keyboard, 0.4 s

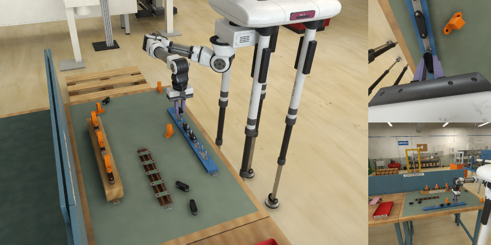R -14 806 1260, 0 100 -1, -93 0 -37, 17. Base. Camera 1738, 0 57 82, 100 -1 0

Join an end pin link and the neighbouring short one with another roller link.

> d1 f8 w1 x17
